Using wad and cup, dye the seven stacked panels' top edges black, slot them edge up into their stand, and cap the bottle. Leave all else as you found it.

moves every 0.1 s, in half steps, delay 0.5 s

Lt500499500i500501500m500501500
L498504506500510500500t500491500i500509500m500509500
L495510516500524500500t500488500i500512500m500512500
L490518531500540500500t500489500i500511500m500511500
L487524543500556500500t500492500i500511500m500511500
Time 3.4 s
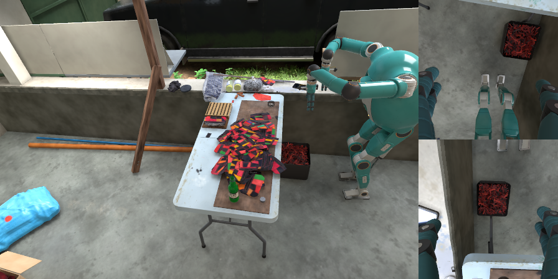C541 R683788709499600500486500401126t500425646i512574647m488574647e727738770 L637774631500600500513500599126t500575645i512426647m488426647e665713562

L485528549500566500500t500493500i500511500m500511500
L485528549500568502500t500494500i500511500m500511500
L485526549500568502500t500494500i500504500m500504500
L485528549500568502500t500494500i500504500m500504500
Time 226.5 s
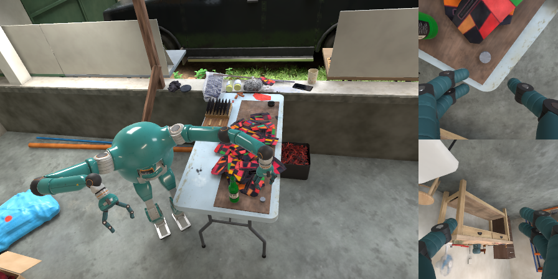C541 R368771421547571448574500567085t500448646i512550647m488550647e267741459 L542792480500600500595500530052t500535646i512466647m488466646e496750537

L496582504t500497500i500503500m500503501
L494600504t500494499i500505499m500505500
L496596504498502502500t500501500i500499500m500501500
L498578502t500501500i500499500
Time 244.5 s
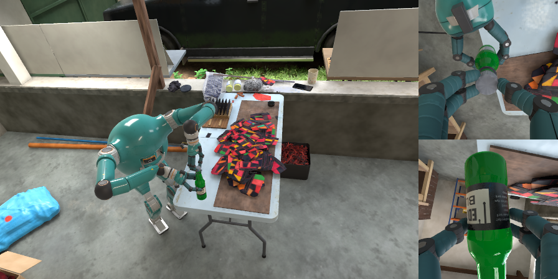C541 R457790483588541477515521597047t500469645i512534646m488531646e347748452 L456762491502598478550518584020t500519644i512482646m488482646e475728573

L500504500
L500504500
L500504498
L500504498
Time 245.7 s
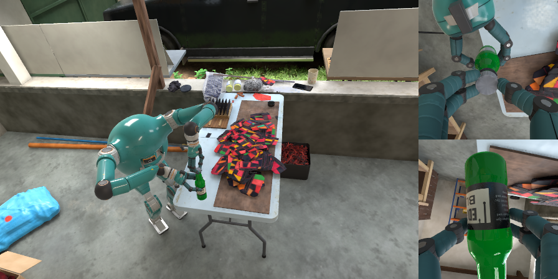C541 R457790483588541477515521597047t500469645i512534646m488531646e347748452 L456764491502598478550518584020t500519644i512482646m488482646e475729572

L500504498503586478500
L500502498503588478500
L502502498503588480500
L502504498503588480500
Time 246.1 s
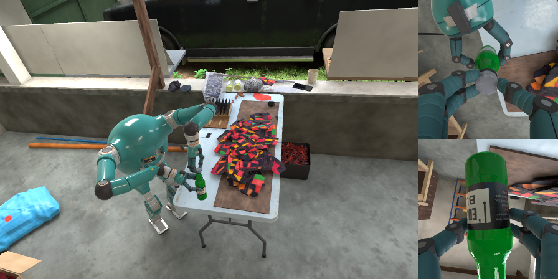C541 R457790483588541477515521597047t500469645i512534646m488531646e347748452 L456764491501598478560517578020t500519644i512482646m488482646e475730572

L500504498501588480500
L500502498501588480500
L500502498503586478500
L500504498503586478500
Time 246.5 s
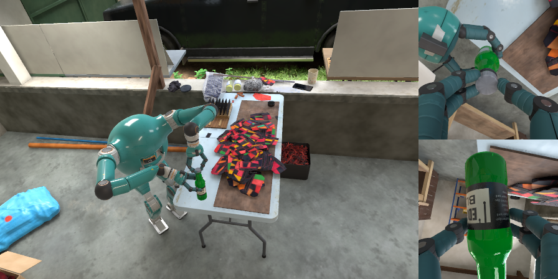C541 R457790483588541477516521597047t500469645i512534646m488531646e347748452 L456764490502598478594506533020t500519644i512482646m488482646e476732571

L500504498501588480500
L500504498501588480500
L498502498503588478500
L498502498503588478500
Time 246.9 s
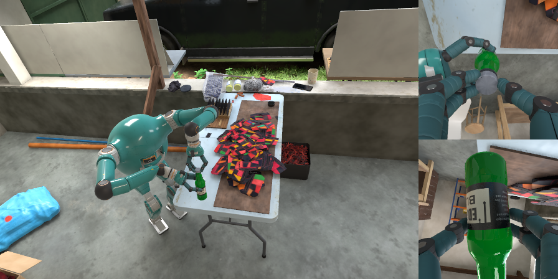C541 R457790483588541477516521597047t500469645i512534646m488531646e347748452 L456764490501598478591490461020t500519644i512482646m488482645e476734569

L498504498501588480500
L500504498501588480500
L498504500501588480500
L498502500501586480500
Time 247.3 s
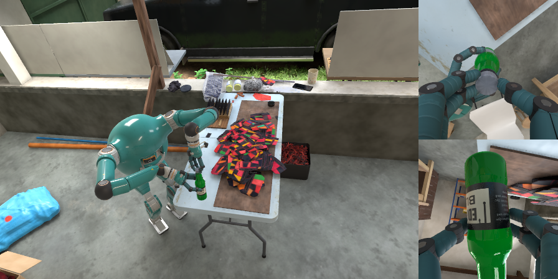C541 R457790483588541477516521597047t500469645i512534646m488531646e347748452 L456765490501598478554481418020t500519644i512482646m488482645e477736569

L498502500501588480500
L498504498503588480500
L498504500503588480500
L498504500501588480500
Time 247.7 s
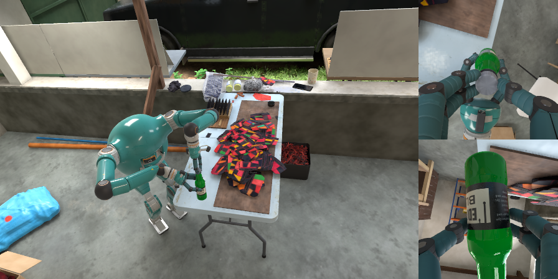C541 R457790483588541477515521597047t500469645i512534646m488531646e347748452 L456765490502598479489479403020t500519644i512482646m488482645e477737567

L498504500501588480500
L500504500503588480500
L500504500503588480500
L498504500503588480500
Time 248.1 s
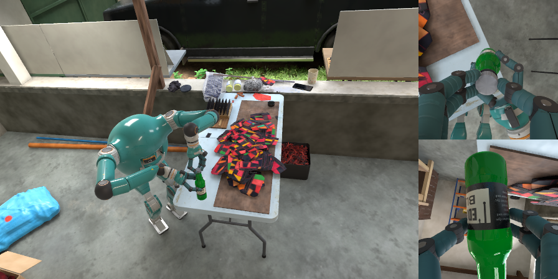C541 R457790483588541477515521597047t500469645i512534646m488531646e347748452 L455765490502598479424488436020t500519644i512482646m488482645e477739566

L498502502503588480500
L500504502503588480500
Rt500531489m500475492 L500504500501582482500i500522491m500522490
R500500500500500500500 L500498500498470506500
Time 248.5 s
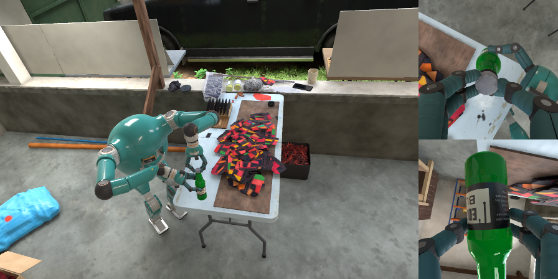C541 R457790483588541477515521597047t500469645i512534646m488531646e347748452 L455765490502598478401500489020t500519644i512482646m488482645e477741566

L500498500499438514500
hold
hold
hold
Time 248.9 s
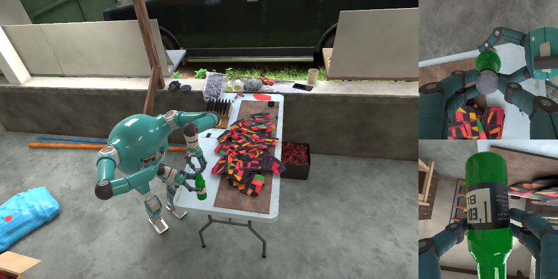C541 R456790482588541476516521596046t500469645i512534646m488531646e348748452 L455765490502598478420515558019t500519644i512481646m488484645e477742566

L500500500500506498500
L498500500502512498500e498490504
L500500500502516496500
L500498500500516496500e498486506
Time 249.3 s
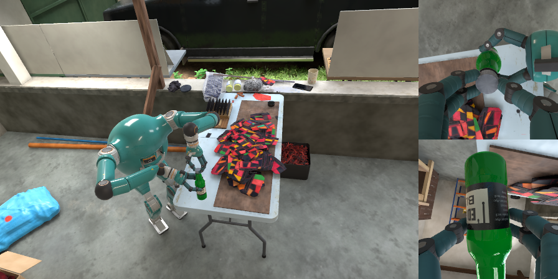C541 R457790483588541477516521597047t500468645i512533646m488531646e347748452 L455765490502598478409511541020t500519645i512481646m488484645e477742566

L500500500500516496500
L500500502502518496500
L500500502502518496500t500472486i500523490m500520491
L500500500500518496500
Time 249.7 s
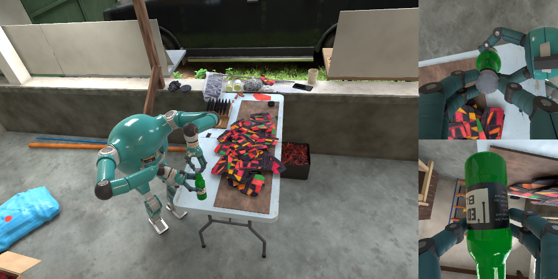C541 R457790483588541477516521597047t500468645i512533646m488531646e347748452 L455765490502598479412512545020t500519645i512481646m488484645e477741566

L500500500500520496500
L500500500502520496500
L498500500502516498500
R500500502500496500500 L498500500500512498500
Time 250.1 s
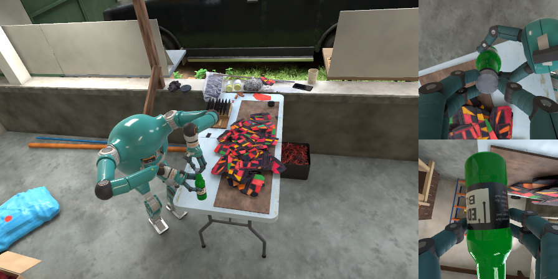C541 R457790482588541476516521596046t500468645i512533646m488531646e348748452 L455765490503598479420515558019t500519644i512481646m488484645e477740567

L500500500500510498500
L500498500502510498500
R500498500498494502500 L500498500502510498500
R500500500500498500500 L500500500500500500500
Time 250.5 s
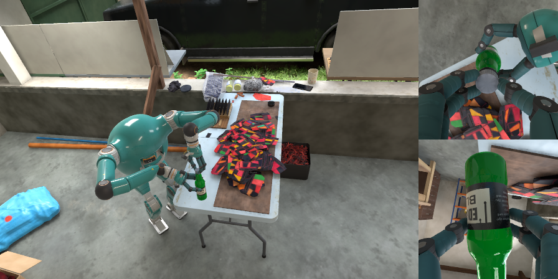C541 R457790482588541475517521596046t500469645i512534646m488531646e348748452 L455765490502598478427516566019t500519644i512481646m488484645e477740567

hold
hold
R500500500498496502500
Li500524490m500519492
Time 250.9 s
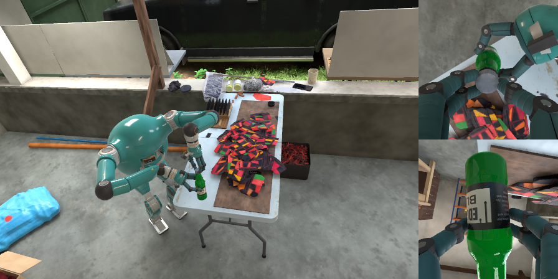C541 R457790483588541476517520596046t500469645i512534646m488531646e348748452 L455765490502598479432517571019t500519644i512481646m488485645e477740566

hold
hold
L500500500500500500500t500485494i500513496m500510497
Lt500501500i500501500m500501500
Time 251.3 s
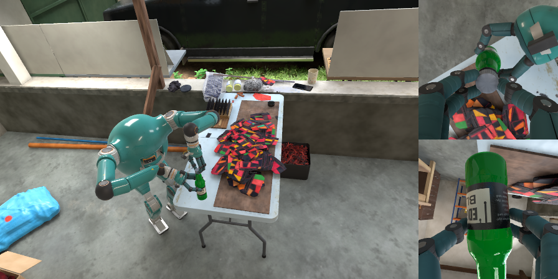C541 R457790482588541476518520596046t500469645i512534646m488531646e348749452 L455765490502598479430517570019t500519644i512481646m488485645e477740567

Lt500501500i500499500m500499500
Lt500502500i500498500m500497500
Lt500502500i500497500m500496500
Lt500507500i500492500m500489500
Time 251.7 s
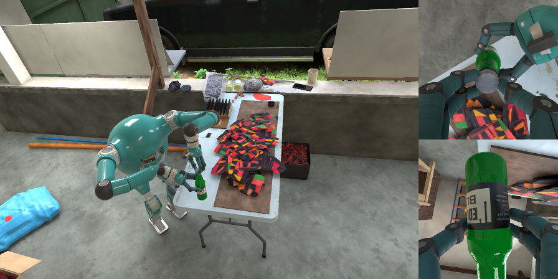C541 R457790482588541476517521596046t500469645i512534646m488531646e348748452 L455765490502598479430517570019t500519644i512481646m488485645e477740567

Lt500513500i500489500m500483501
R500498500500502500500 Lt500510500m500487501
Lm500493501
R500500500
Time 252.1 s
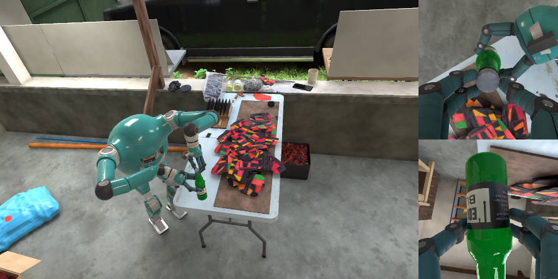C541 R457790482588541477516521597046t500469645i512534646m488531646e347748452 L455765490502598479430517570025t500522645i512478646m488483645e477740567

L498492502t500505500i500494500m500495500
L498478506m500495500e495474510
L499458512e491460515
L501440518e487452519
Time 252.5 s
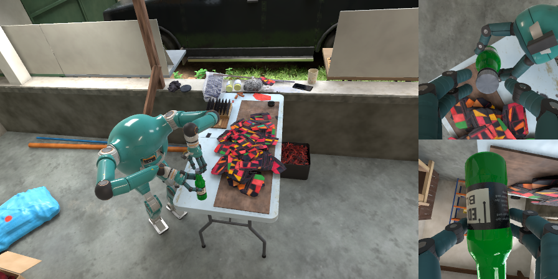C541 R457790482588541476517521596046t500469645i512534646m488531646e348748452 L455765490502598479430517570048t500534645i512468646m488468646e477740567

R510498501502502498500 L508442530498488502500t500508500i500493500m500492500e494456528
R530498502504506498500 L517458545498464508500t500513500i500487500m500487500e506472542
R556498505508510498500 L528478558499444514500e517486555
R579498507512512497500 L534494568499432516500
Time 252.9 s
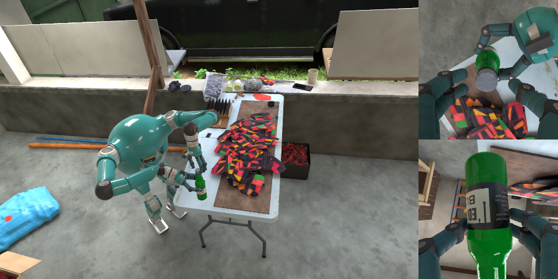C541 R457790482588541476517521596046t500469645i512534646m488531646e348748452 L455762491502598479430517570057t500538645i512463646m488464647e476735568

R591498509514514497500 L536500572499428516500
R595496508514516497500 L538500572499428516500
R595498506514516495500 L538502572499428518500
R595504506516518495500e575516556 L536502574499428518500
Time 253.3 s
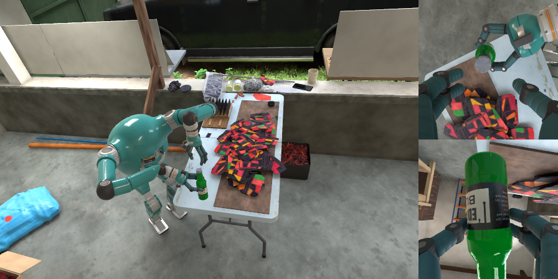C541 R461790483588541474520518596046t500469645i512534646m488531646e354749454 L458751499502598478418514556076t500547645i512454647m488454647e477729577

R582518503512514495500 L532502564499436514500
R560530500506506498500 L525500549499450510500
R540544494 L514500529500470508500
R526554492 L505500512500488504500
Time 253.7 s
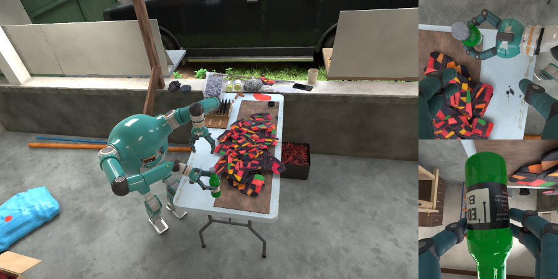C541 R481789484586542469531507595046t500469645i512534646m488531646e371753463 L466751514502598478400503505084t500551645i512450646m488450647e482730593

R516550495
R510540495500502498500
R504528498
R500518500500500500500
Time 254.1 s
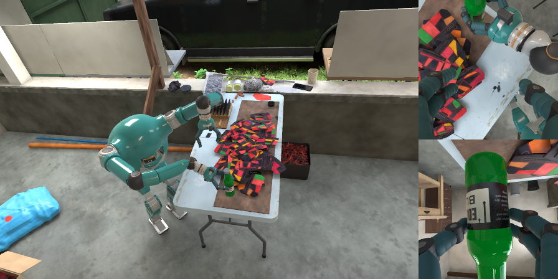C541 R497794484584542465538500592046t500469645i512534646m488531646e382759472 L473751527502597478408494462084t500551645i512450646m488450647e484732604

R500510500t500516496i500485497m500487497
R500504500t500499500i500499500m500499500
Rt500499500i500501500m500501500
Rt500498500i500503500m500503500
